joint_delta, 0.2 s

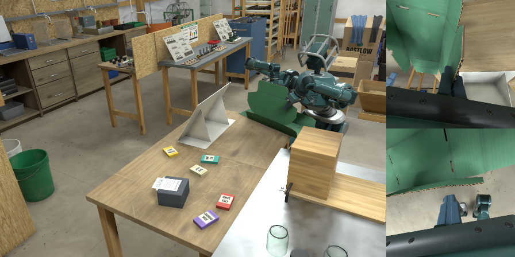R joints 123 43 -90 120 -67 78 -102, 367 -76 906, 21 29 -93, 6 -96 -29, 0. L joints 114 32 -89 53 -54 94 -59, 576 178 979, 8 -54 -84, 100 5 7, 3. Torso joints 148. Base. Camera 1923 1168 1696, -51 -73 -46, -81 59 -4

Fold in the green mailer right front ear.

R500500500499500500499501 L497505501508499489499497 B504531457
